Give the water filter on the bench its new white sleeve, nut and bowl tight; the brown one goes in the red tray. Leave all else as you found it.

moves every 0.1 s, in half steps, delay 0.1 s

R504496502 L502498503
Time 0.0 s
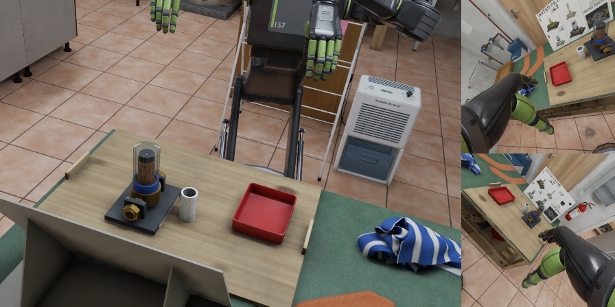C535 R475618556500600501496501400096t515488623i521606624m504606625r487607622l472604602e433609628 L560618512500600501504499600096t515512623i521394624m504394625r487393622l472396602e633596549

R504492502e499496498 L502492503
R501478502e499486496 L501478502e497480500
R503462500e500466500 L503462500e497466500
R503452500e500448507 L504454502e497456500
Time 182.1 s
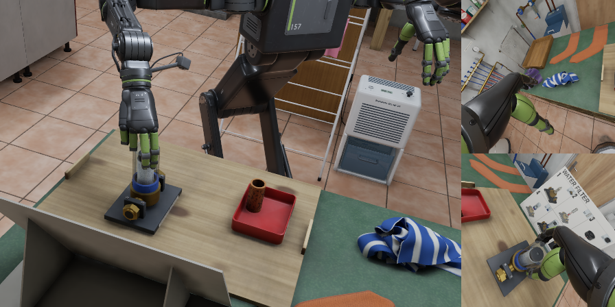C535 R472656457500600500532500405063t515508625i524585625m507585625r490540566l479539559e441604553 L612605493500600501458499591096t515512623i521394624m504394625r487393622l472396602e660584559

R498496501498426501500t500502500i500497500m500498500
R501496502496428502500t500511500i500487500m500488500
R501496502496434502500t500511500m500488500
R502498504498456501500t500511500i500501500m500501500
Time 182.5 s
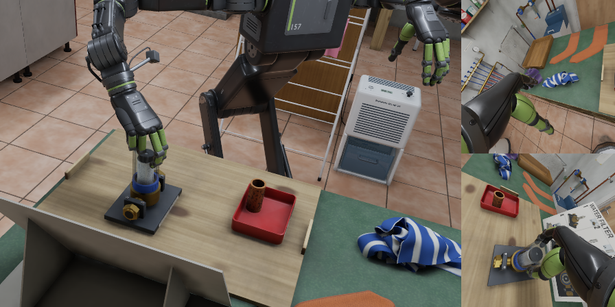C535 R473655457500600499577500436052t515514625i524580626m506581626r490540566l479539559e443603547 L612605492500600501458499591096t515512623i521394624m504394625r487393622l472396602e660584559

R501498506500482500500t500505499i499498499m500498498
R499498507t500514498i499494499m500493498r500501498l500501498
Rt501520496i499486499m500486497r500500497l501500497
Rt502522496i499486499m500485497r500500497l501500497
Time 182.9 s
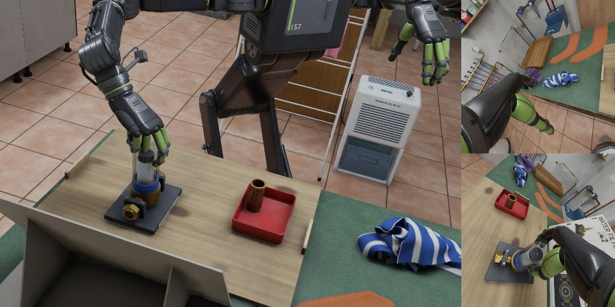C535 R472655457500600499585499448051t515516624i524581625m506581625r490540565l479539558e444602543 L612605493500600501458499591096t515512623i521394624m504394625r487393622l472396602e660584559

R500498504500514500500t503535489i498479496m500479494r500500497l501500497
R501498506502536499500t504543485i498476495m500476493r500500497
R499498507502556499500t505545483i497474494m500474492r500500497l500500498
R499498507502570499500r500501497l500500498e486510542
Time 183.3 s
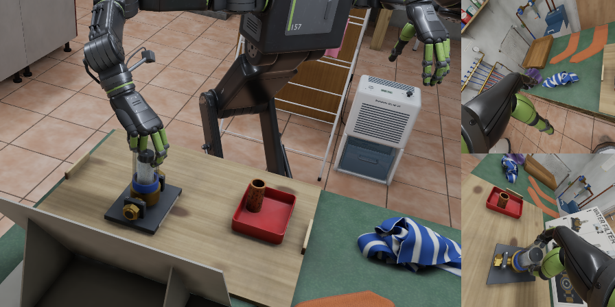C535 R473656457500600500574499433048t514517624i525579625m506580625r490540561l479539555e443602546 L612605492500600501458499591096t515512623i521394624m504394625r487393622l472396602e660584559

R501498506502576499500l500501498
R501498506502576499500
R501498506502576499500m499473491r500501498l500501498e498500510
R503500505502578499500
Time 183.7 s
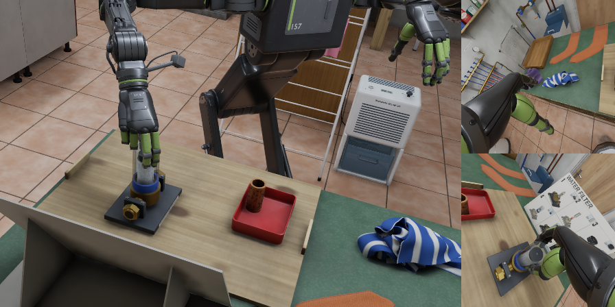C535 R472656457500600500527500404048t514517624i525580625m506580626r490541558l479540553e441603553 L612605492500600501458499591096t515512623i521394624m504394625r487393622l472396602e660584559

R503500505504582498500
R501502506504586500500t507544483r500501499l500501499
R500502504504594500500
R502504504506604499500
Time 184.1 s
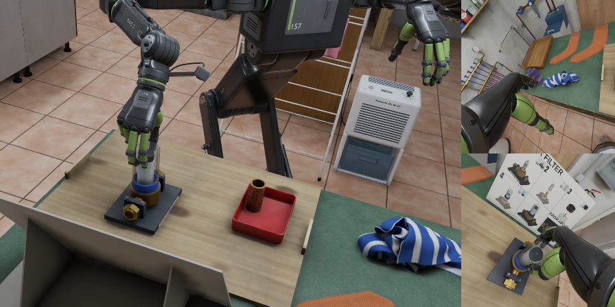C535 R472655457500600499464499407048t516517624i524580625m505580625r490542556l478541551e442602550 L612605493500600501458499591096t515512623i521394624m504394625r487393622l472396602e660584559

R502504504504596500500
R502504504504572500500t502545483m501476493r499501499
R500504504504556500500
R500504504504550498500e528486456 Le496500497
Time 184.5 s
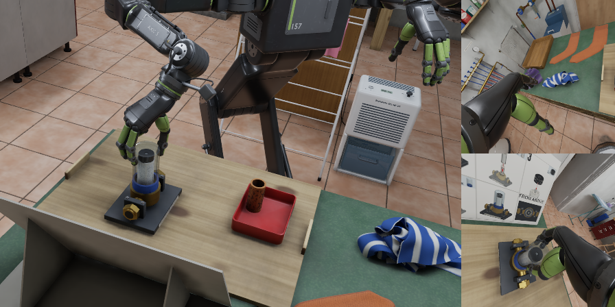C535 R473655457500600498416499446048t518516625i524579625m506579625r490543556l478542551e448600537 L612605493500600501458499591096t515512623i521394624m504394625r487393622l472396602e660584559

R500504504504550498500
R500504504504552498500t502544484i497475494m500477493
R500504504504552498500
R500504504504550498500t503543485i496477495
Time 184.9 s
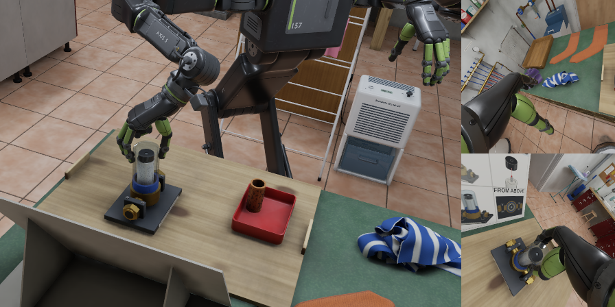C535 R473655457499600499402499481048t515516625i525578625m507579625r489543556l478542551e454598528 L612605493500600501458499591096t515512623i521394624m504394625r487393622l472396602e660584558

R501504506502550499500
R501504506501550497500t506543485m498478494
R501504506503552496500
R502504508503552496500t509543486
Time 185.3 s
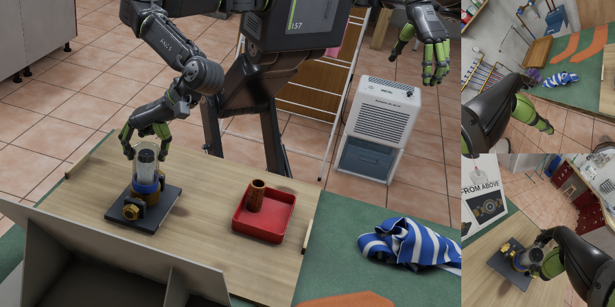C535 R473655456499600499401500517048t511515624i525578625m507579625r489543556l478542551e460597521 L612605492500600501458499591096t515512623i521394624m504394625r487393622l472396602e660584558

R502504508501544497500
R502502510501532497500t514542486i496479496
R503496505500488500500t518542486i496480496
Rt520542486
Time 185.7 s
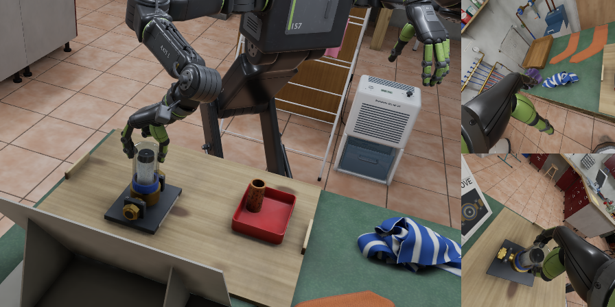C535 R473655456499600499408499538047t505516623i526577625m507579625r489543556l478542551e464597516 L612605492500600501458499591096t515512623i521394624m504394625r487393622l472396602e661584559

hold
Rt517543485i495479495
hold
Rt510525495i497488498m499488497
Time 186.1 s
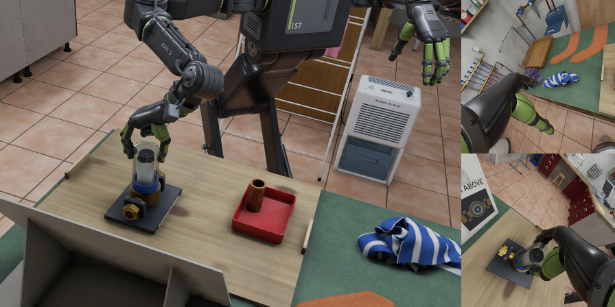C535 R473655456498600499405499530048t509515624i526577625m506579625r489543556l478542551e463598518 L612605493500600501458499591096t515512623i521394624m504394625r487393622l472396602e661584559

R500496504500504496500t501502500i500499500m500499500
R500496504502502495500t500498500i501502500m500502500
R502496504t500497500i500504500m500504500
R503494501t502491499i499509500m500509500r500499502l500499501
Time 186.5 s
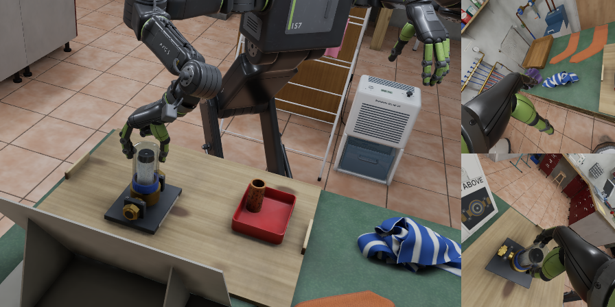C535 R473655457500600500404500530053t509512624i527579625m507581625r489543556l478542551e463598518 L612605493500600501458499591096t515512623i521394624m504394625r487393622l472396602e660584559

R501490502t505481499i498520500m500518500r500498504l500499504
R501480502t505487500i498513500m500512500r500499503l501498506
R499466503t504495501i499505500m500504500r500499506l501500504
R501448506500484500500t502502501i499498500l500500503
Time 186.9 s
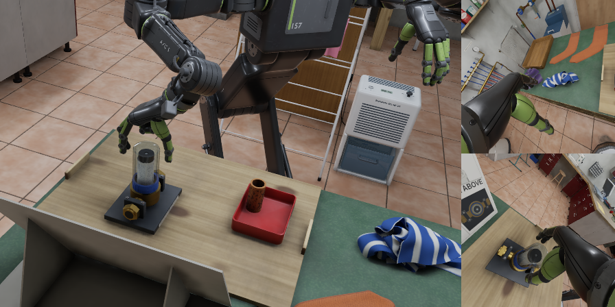C535 R473652456501600500405501530085t513497624i524596626m507596625r490541559l478540555e463597518 L612605493500600501458499591096t515512623i521394624m504394625r487393622l472396602e660584559

R505428511498448501500r500500504l500500502
R510420522497420499500r500500502
R517420541497406499500r500500502l501500501
R522432556498406501500l501500501
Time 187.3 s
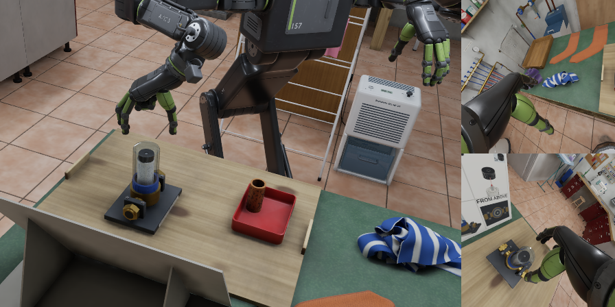C535 R474637459501600500401501487081t515499625i524594626m507594625r490541564l478540558e456595525 L612605492500600501458499591096t515512623i521394624m504394625r487393622l472396602e660584558

R525444563496412502500
R524466555498432501500l500499501
R516494539500464500500
R509510520
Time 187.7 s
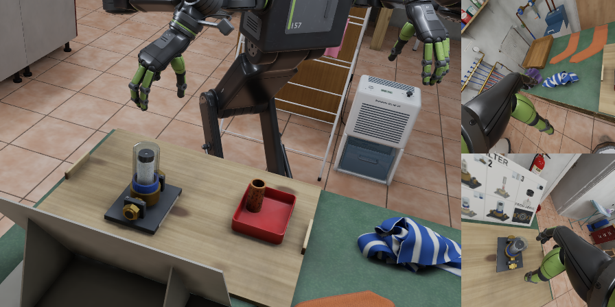C535 R478627471501600499424500435081t515499625i524594626m507594625r490541565l478539559e445599541 L612605493500600501458499591096t515512623i521394624m504394625r487393622l472396602e660584558

R506512508r500500501
R502508504
R500502504
R500498504500500500500
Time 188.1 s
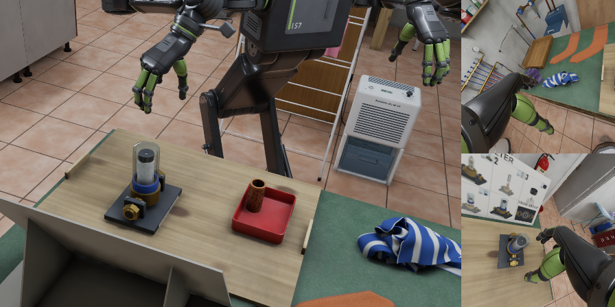C535 R479630472501600500425501434081t515499625i524594626m507594625r490541566l478539559e444600543 L612605492500600501458499591096t515512623i521394624m504394625r487393622l472396602e660584558

hold
hold
hold
hold
